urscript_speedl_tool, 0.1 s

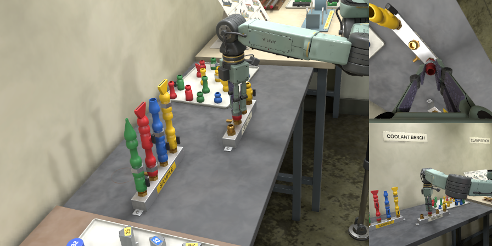R 87 638 1170, 0 100 0, 45 0 -89, 22. Base. Camera 717, -6 50 86, 99 12 0

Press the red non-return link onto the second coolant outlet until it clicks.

speedl(in_tool([0.000, 0.000, 0.000, 0.00, 0.00, 0.00]), a=5)
rq_move(188)
set_base([0.000, 0.000, 0.00])
